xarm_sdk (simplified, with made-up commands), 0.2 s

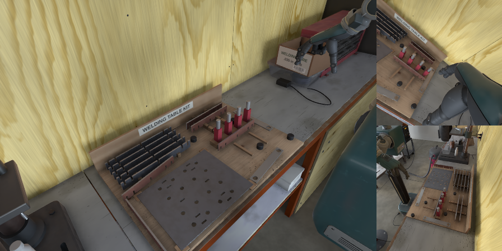R 322 -410 407, 0 0 -100, 100 0 0, 96, tips 15 -12 123, 24 105 124, 6 106 125, -10 40 66, -22 39 59. Base. Camera 90 391 749, 59 -52 -62, -70 -71 -6
arm.set_servo_cartesian([322.4, -410.1, 407.0, -180.0, -0.2, 90.0])
arm.set_gripper_position(850)
arm.move_thumb(15.1, -12.3, 123.0)
arm.move_index(23.7, 105.4, 124.3)
arm.move_middle(6.1, 106.3, 125.3)
arm.move_ring(-9.7, 40.1, 66.4)
arm.move_little(-21.7, 39.3, 59.4)
base.move(0.0, 0.0, 0.0)

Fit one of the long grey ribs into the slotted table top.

arm.set_servo_cartesian([321.3, -410.4, 407.6, -180.0, -0.1, 90.0])
arm.move_thumb(14.9, -12.0, 123.1)
arm.move_index(23.1, 105.6, 124.3)
arm.move_middle(5.9, 106.3, 125.3)
arm.move_ring(-9.8, 39.8, 66.6)
arm.move_little(-21.5, 39.3, 59.4)
base.move(1.3, 1.1, 0.0)
